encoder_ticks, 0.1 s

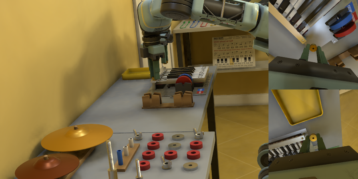R joints 135 37 -103 97 -81 84 -117, 543 -186 64, 1 -1 -100, -8 -100 1, 23. L joints 146 25 -116 98 -71 72 102, 525 112 68, 1 0 -100, -60 80 -1, 24. Torso joints 317. Base. Camera 146 1732 468, 27 -93 -26, -96 -25 -11
3589,2471,880,3155,1123,3003,720,23,3714,2333,727,3161,1243,2871,3211,24,317,0,0,2048

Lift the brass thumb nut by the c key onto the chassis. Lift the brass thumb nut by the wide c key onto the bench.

3581,2490,854,3160,1110,2977,920,14,3689,2366,737,3193,1203,2874,2951,14,316,0,0,2048
